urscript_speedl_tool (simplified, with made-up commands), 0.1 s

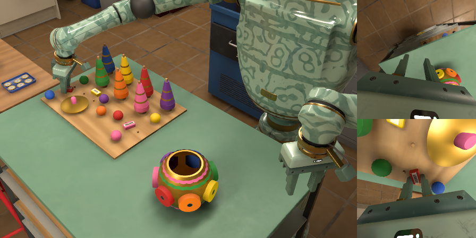R -430 818 1129, -20 98 4, -16 0 -99, 21. L 253 644 517, -1 100 0, -98 -1 -18, 40. Base. Camera 1700, -1 65 76, 100 2 0

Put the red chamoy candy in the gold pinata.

right: speedl(in_tool([-0.007, 0.002, -0.054, 0.00, 0.00, 0.00]), a=5)
right: rq_move(255)
left: speedl(in_tool([0.000, 0.000, 0.000, 0.00, 0.00, 0.00]), a=5)
left: rq_move(163)
set_base([0.000, 0.000, 0.00])
